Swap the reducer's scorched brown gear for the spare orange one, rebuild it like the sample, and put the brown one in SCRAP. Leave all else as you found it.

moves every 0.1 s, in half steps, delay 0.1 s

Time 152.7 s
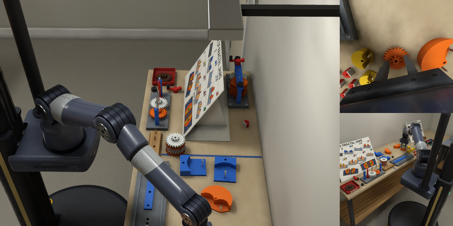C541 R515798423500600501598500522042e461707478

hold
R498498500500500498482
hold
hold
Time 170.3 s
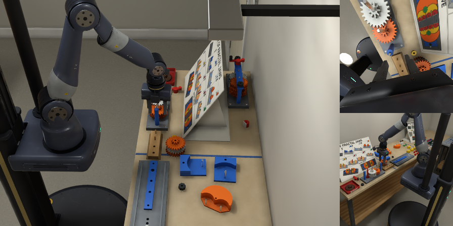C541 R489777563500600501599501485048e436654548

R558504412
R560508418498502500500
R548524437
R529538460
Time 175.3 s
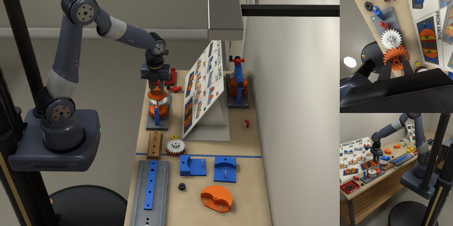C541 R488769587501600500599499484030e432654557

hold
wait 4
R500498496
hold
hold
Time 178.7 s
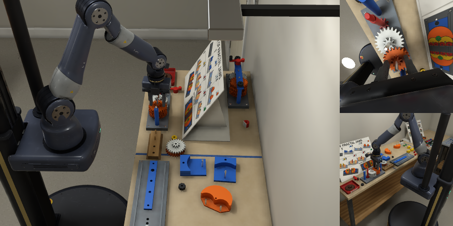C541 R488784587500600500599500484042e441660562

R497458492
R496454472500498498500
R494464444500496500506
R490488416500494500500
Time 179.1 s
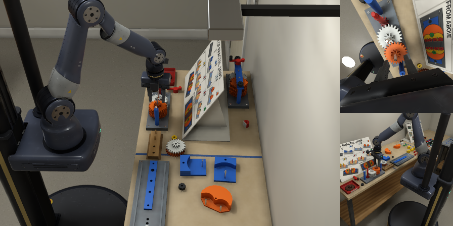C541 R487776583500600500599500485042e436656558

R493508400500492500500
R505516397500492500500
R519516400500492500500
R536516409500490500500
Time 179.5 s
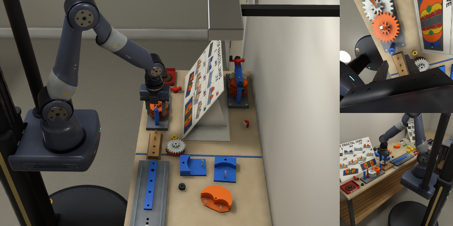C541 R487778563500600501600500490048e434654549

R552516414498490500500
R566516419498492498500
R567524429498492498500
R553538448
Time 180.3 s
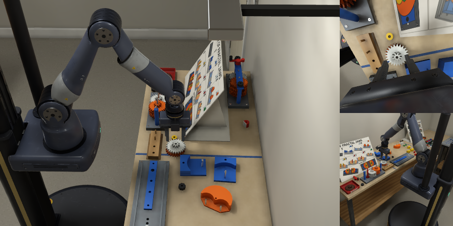C541 R504788539500600501600500500048e452663539

hold
R500506500500500500494
R500524502
R500536502498500500500
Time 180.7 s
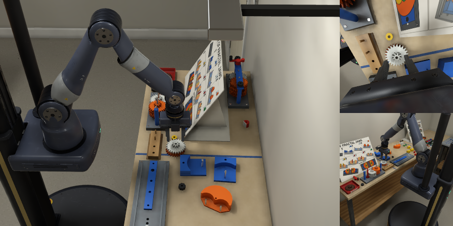C541 R505790539500600501600500500042e454664539

R500532500
R498520498
hold
hold
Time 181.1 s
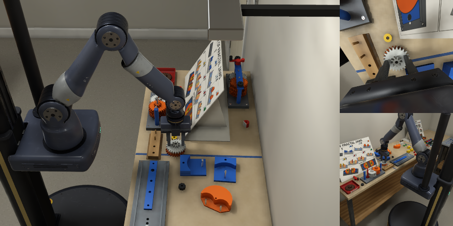C541 R505795539500600500600500500042e457667539

R498500500500502498482
hold
R500498500500500500500
hold
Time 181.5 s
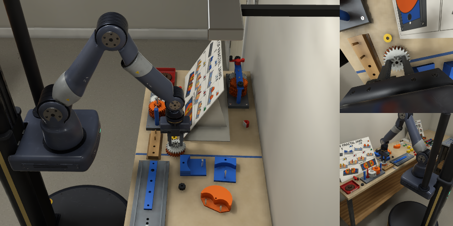C541 R505795540500600500600500499031e457667540

hold
hold
R498484498500500500490
R498468502
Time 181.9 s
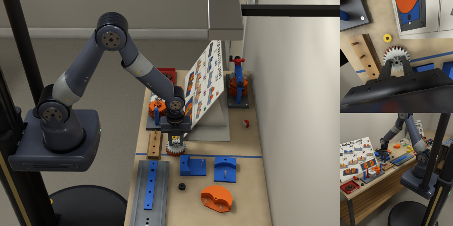C541 R505795540500600500600500499031e457667540

R499448520502502500500
R503438544
R507442572500504500500
R509452594500508500500
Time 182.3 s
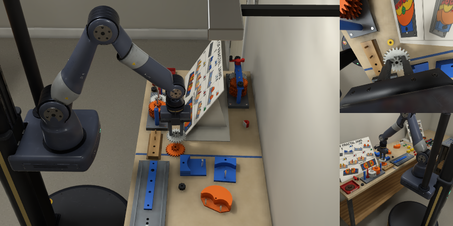C541 R506782549500600500600500497030e449661544

R503458602500510500500
R497458602500508500500
R487458599502508500500
R475458594502508500500
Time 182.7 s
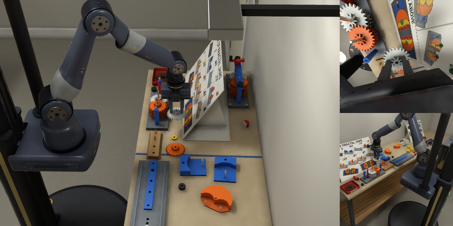C541 R506775568500600499600499491030e446660551

R458458591502508500500
R450458586502508502500
R442458582502508502500
R439464578500508500500
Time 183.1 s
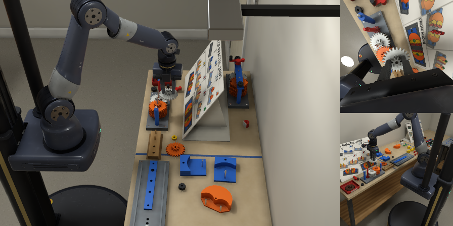C541 R498766588500600500599500485030e438657557

R450490560500506500500
R467520538500504502500
R485534517
R494532504
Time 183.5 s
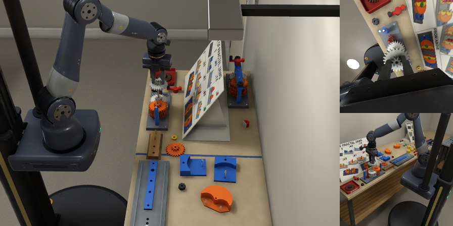C541 R489767600500600499598500481030e434656562

R498518498
R500506498
hold
hold
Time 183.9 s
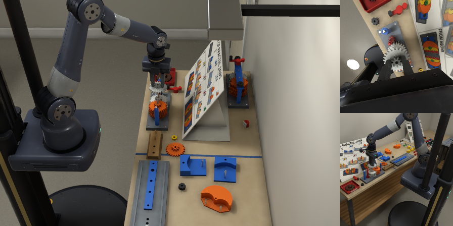C541 R489769600500600500598500481030e435657563

R500502496502502500500
R498508496
R498514496
R498520498
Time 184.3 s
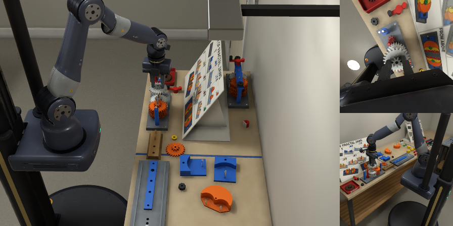C541 R489771600500600500598500480030e436658563

R500524498
R500522498
R498522498
R498522498
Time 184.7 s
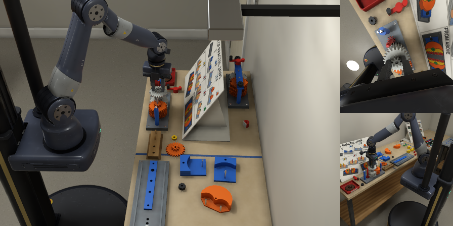C541 R489776600500600500598500480030e438659565

R500522498
R500522498
R498518498
R498510498
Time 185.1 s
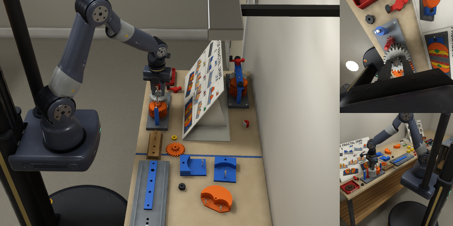C541 R489781600500600500598500480030e440661567

R500504498
hold
hold
R498500498
R498500498500500498515
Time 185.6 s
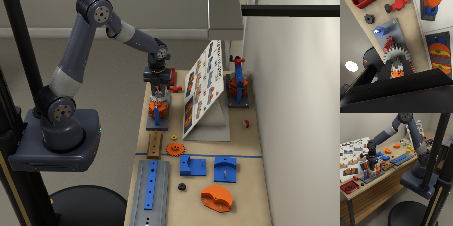C541 R489782600500600500598500480030e441662567

R498500498500500500512
hold
hold
R500494498
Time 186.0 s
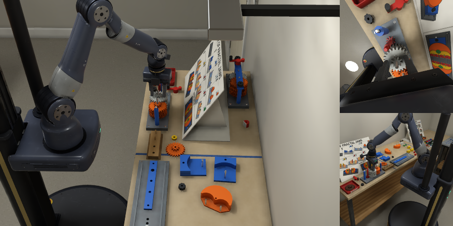C541 R489782600500600500598500480042e441662567

R500478498
R498460494
R496452478500498498500
R495460454500496500506
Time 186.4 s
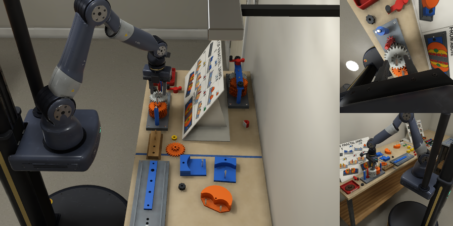C541 R489778599500600500598500480042e439660566

R491486426500494500500
R489512405500492500500
R493524396500490500500
R501524396500490500500
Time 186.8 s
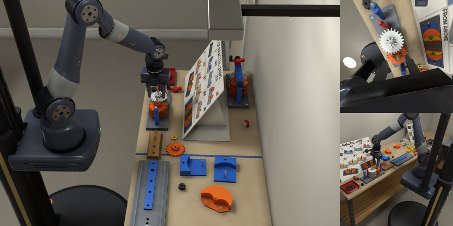C541 R487775585500600500599500485048e435656557

R513522399500490500500
R523524402498490500500
R535526405498492500500
R550524408498490498500
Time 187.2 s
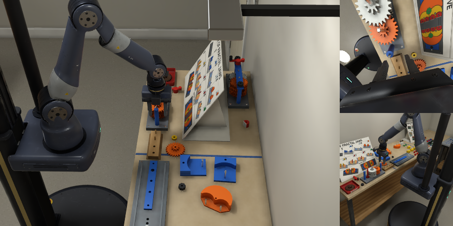C541 R489780564500600501600500492048e438656549

R558524412500490498500
R559526420500492500500
R548538437498494500500
R531548458498494498500
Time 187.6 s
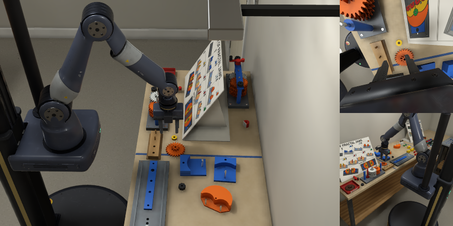C541 R500785545500600501600500499048e448660541

R515534481
R504512494
hold
hold
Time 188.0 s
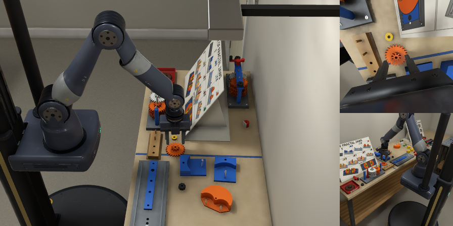C541 R505792539500600500600500501048e455665539

hold
hold
R498498502
hold
hold
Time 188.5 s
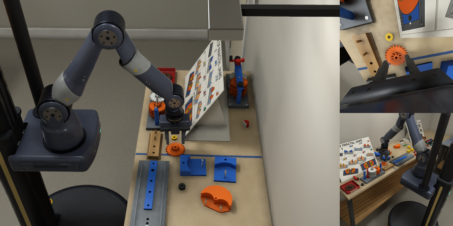C541 R504792539500600500600500501048e455665539

hold
R500518498500500500494
R500536498
R500536498
R498526498
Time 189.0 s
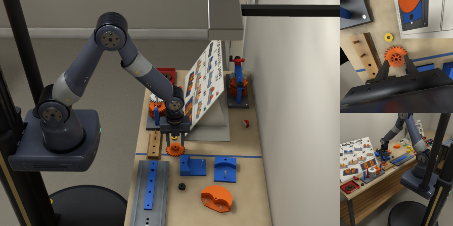C541 R505796539500600500600500501042e458667539

R498512500
hold
hold
R498498498500500500482
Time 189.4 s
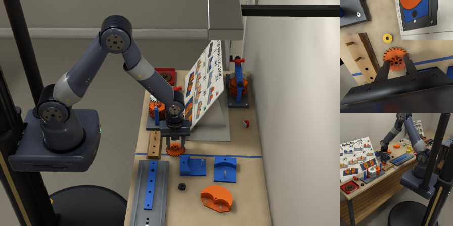C541 R505800539500600500600500501042e460669539

hold
hold
hold
hold
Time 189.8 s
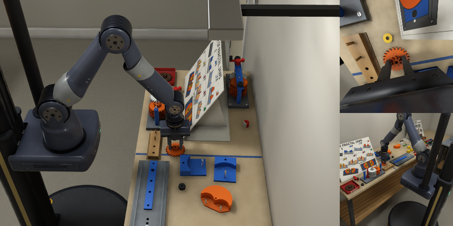C541 R504800539500600500600500501031e460669539

hold
R500460500500500500490
R500424502
R499412508
R501422516
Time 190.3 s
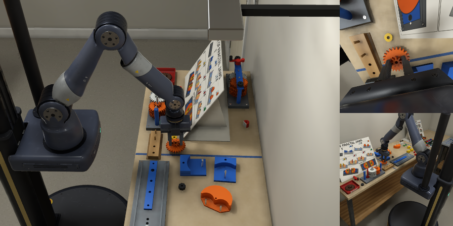C541 R505792540500600500600500501030e455665539

R502430530
R503438546500502500500
R505450568500504500500
R506460586
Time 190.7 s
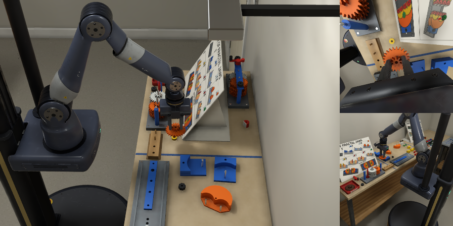C541 R505776546500600500600500501030e445659542

R497470594502502502500
R484474593502504500500
R466474589502504500500
R450474582
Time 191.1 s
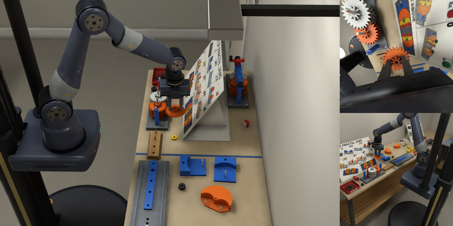C541 R505769566500600500600500498030e441657550

R435474577502504500500
R431480569
R444502552
R464526533500502502500
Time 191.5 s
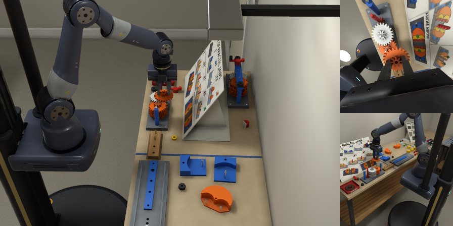C541 R493764583501600500600499496030e432654554

R483528513
R494516502
hold
hold
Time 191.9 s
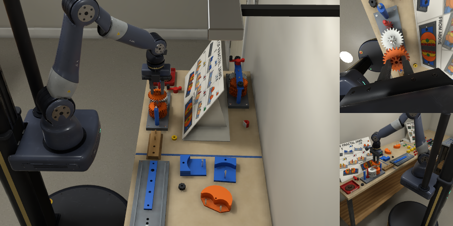C541 R488769587500600500600500495030e433655557

R500500498
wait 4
R498498496
hold
hold
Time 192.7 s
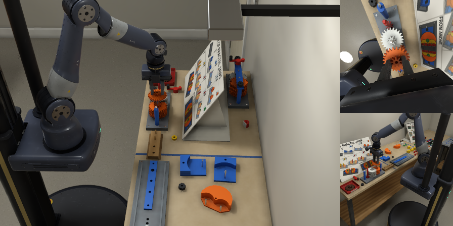C541 R488769587500600500600500495030e433655557

hold
R500504498
R498510498
R498518498
R498522500
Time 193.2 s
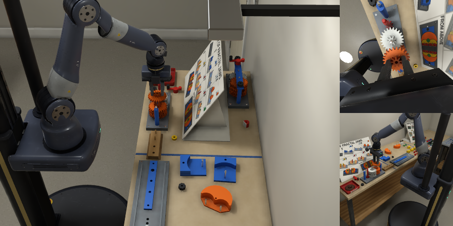C541 R488771587500600500600500495030e434655557

R498524498
R500524498
R500524498
R500522498
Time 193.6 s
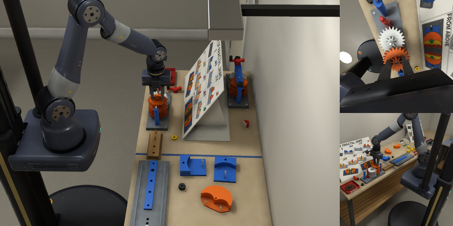C541 R488776587500600500600500495030e436657559

R500516498
R500512498
hold
hold
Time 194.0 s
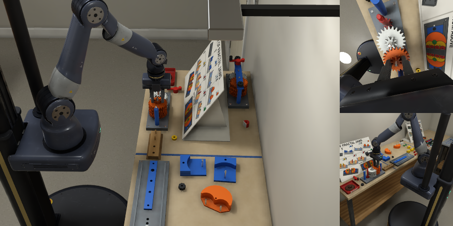C541 R488780587500600500600500495030e439658560

R500500498500500500514
R500500498500500500512
hold
hold
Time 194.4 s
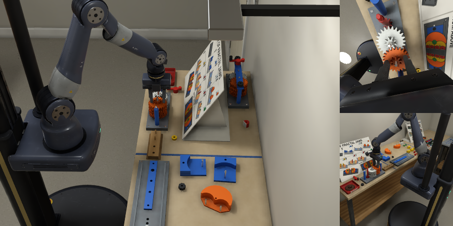C541 R488780587500600500600500495042e439658560

R498496500
R498478500
R500458496500496500500
R505450484500482498500
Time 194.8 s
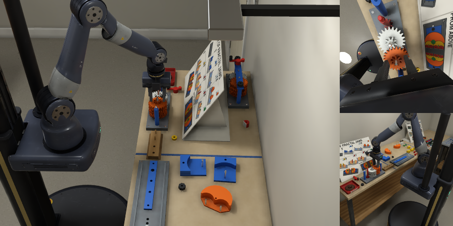C541 R488777587500600500600500495042e438658560

R512454471500464498496
R521470454500440500500
R528488442500420500500
R532498436500412500500
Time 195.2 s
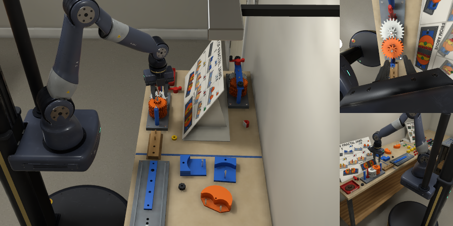C541 R491769580500600500596500529038e433654555

R531500434500410500500
R530504436500408500500
R528510440498408498500
R524516448498410498500
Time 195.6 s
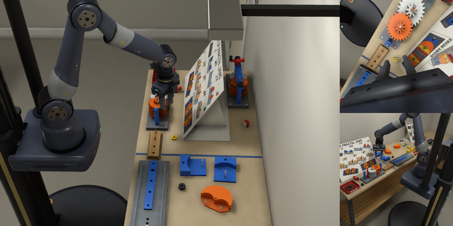C541 R499770565500600500550500587038e438655549

R521524454500414500500
R517534463500444500500
R514544469500474498500
R509554479
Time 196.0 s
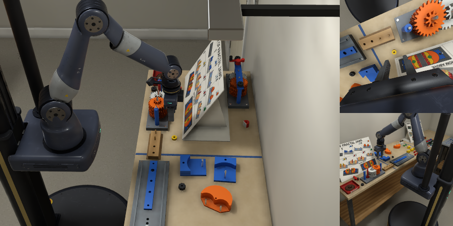C541 R502776557500600501510499600038e442657547

R505564486498498500500
R501572492
R500570498
R498544500
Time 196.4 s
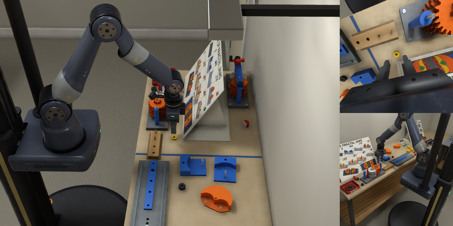C541 R503792555500600500508500600038e455665548

hold
R500498498
hold
R500502498502500500494
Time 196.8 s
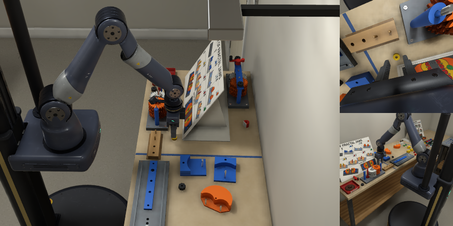C541 R504794555500600500508500600038e456666548

R498520500
R500536498
R500534498
R500524498
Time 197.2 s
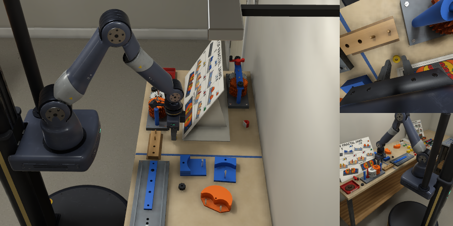C541 R504799555500600501508499600032e459669548

R498512500500500498500
hold
hold
R498498498500500500485
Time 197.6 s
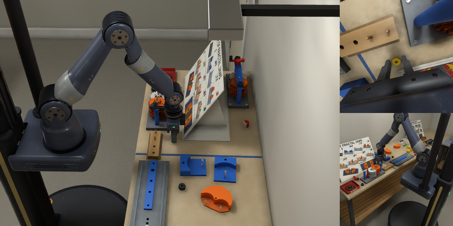C541 R504802555500600500508500600032e461671548

hold
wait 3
R498500500500500500494
hold
hold
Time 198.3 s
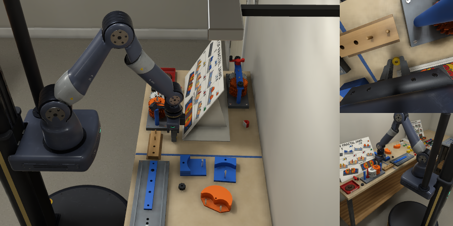C541 R504802555500600500508500600021e461671548

hold
R500462498
R498426500
R496414506
R493422517500504500500
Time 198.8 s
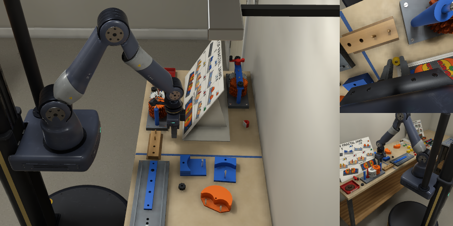C541 R503792555500600500508500600021e453664547

R490430527500518500500
R485440537500536500500
R482450551500560502500
R478458564502578502500
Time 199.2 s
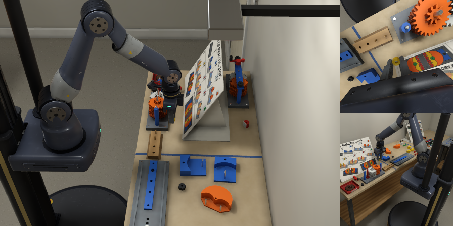C541 R501778562501600500527500596021e443658550

R473466572502584500500
R470470580502586500500
R468474584500588502500
R470474584502588502500
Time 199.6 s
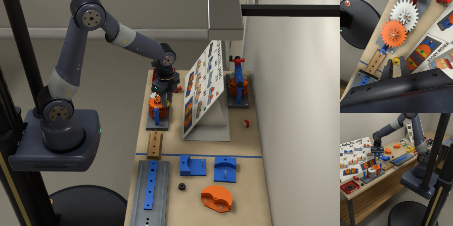C541 R497771576501600500573499568021e438656554

R472476582502586500500
R471480578502582500500
R478502558500562502500
R485524537500540502500
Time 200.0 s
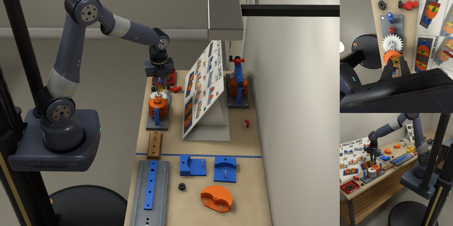C541 R491766594501600500599499511021e434656560

R493528517502520500500
R498516504
hold
hold
